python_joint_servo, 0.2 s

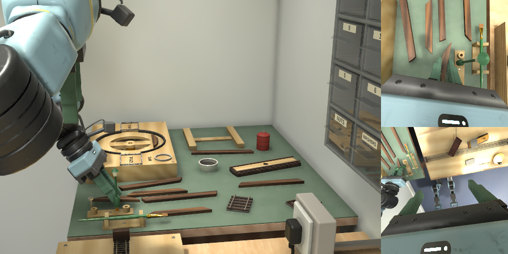R joints 135 25 -67 103 -69 115 -95, 422 -95 1119, 0 0 -100, 0 -100 0, 110. L joints 123 52 -114 134 39 -66 -95, 475 187 826, 55 -11 -82, -20 -98 0, 16. Torso joints 366. Base. Camera 479 -835 1316, 16 94 -31, 99 -17 0
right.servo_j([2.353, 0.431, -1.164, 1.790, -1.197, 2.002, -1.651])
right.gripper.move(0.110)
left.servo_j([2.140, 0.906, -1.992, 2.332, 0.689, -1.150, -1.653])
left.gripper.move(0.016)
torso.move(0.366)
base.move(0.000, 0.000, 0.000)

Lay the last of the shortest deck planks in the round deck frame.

left.servo_j([2.147, 0.908, -1.987, 2.336, 0.700, -1.154, -1.658])
left.gripper.move(0.011)
